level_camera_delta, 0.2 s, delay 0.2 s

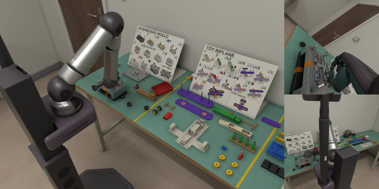R -242 841 1197, 18 85 50, -34 -42 84, 0, tips 18 36 106, 20 52 108, 7 45 65, -10 41 58, -22 41 53. Base. Camera 941, -5 63 78, 100 8 0

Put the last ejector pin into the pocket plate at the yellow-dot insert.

R500501502481500509501t501504498i501497498m500500500r500500500l500500500 B500500500
